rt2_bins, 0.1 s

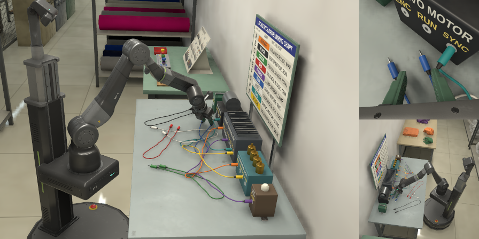R 442 542 30, 10 57 -82, 98 -18 0, 39. Base. Camera 1137 -1179 921, -40 81 -43, 88 47 5

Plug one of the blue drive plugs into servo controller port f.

0 128 128 128 128 128 128 161 128 128 128
